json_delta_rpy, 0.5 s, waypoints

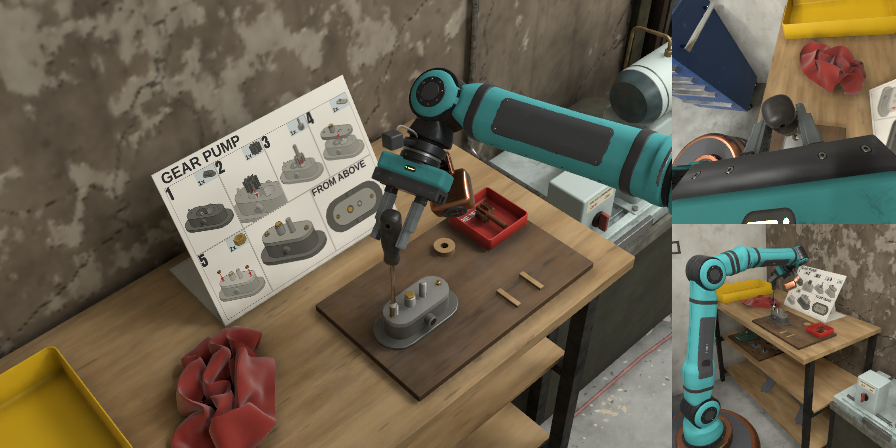R 720 66 254, 2 76 -65, 100 -2 0, 33. Camera 241 895 1190, 42 -60 -69, -85 -52 -7

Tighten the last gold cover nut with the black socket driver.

{"arm": {"position": {"x": 1.0, "y": 1.1, "z": -3.0}, "rotation": {"roll": 0.3, "pitch": -0.1, "yaw": -1.1}, "grip": 0.21}}
